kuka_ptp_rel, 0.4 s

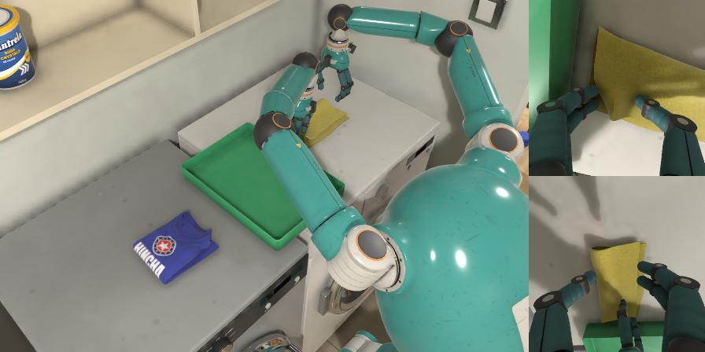R joints 137 65 -95 77 114 -90 -147, 601 -218 90, -1 5 -100, -100 -9 0, 57, tips 0 -38 145, 12 36 147, -12 37 146. L joints 136 26 -93 61 -69 87 -8, 566 -57 26, -1 5 -100, 33 -94 -5, 49, tips 0 34 145, 12 -33 147, -12 -33 146. Torso joints 337. Base. Camera -213 726 1003, 53 -44 -72, -65 -76 -1

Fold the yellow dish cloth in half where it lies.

R: GRIP(57.8)
L: PTP_REL {A1 0.00, A2 -0.56, A3 0.04, A4 -1.11, A5 0.02, A6 0.24, A7 -0.49}
L: GRIP(26.0)
L: SET_thumb({thumb_x 0.0, thumb_y -15.1, thumb_z -2.3})
L: SET_index({index_x 0.0, index_y 12.2, index_z -1.1})
L: SET_middle({middle_x 0.0, middle_y 12.3, middle_z -1.1})
